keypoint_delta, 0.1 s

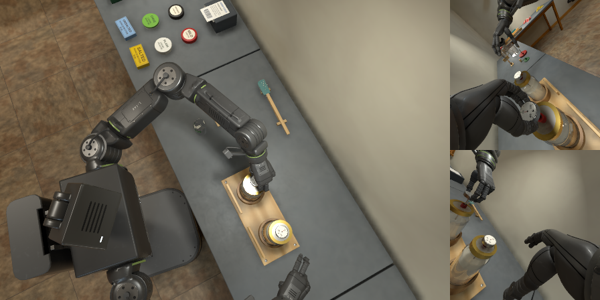R 194 925 -87, 24 93 29, 58 -37 72, 81, tips 13 -10 103, 20 89 104, 5 89 105, -9 34 55, -18 33 49. L 106 964 183, 0 100 -2, -45 2 89, 33, tips 13 -15 105, 20 -61 105, 5 -60 105, -9 -35 47, -18 -35 43. Base. Camera 2009, 0 96 28, 100 0 0

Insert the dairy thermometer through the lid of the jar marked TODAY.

R500500500t500500500i500500500m500500500r500500500l500500500 L499529499508499488494500514t501477494i499511498m501510496r500500500l501501501 B500500500
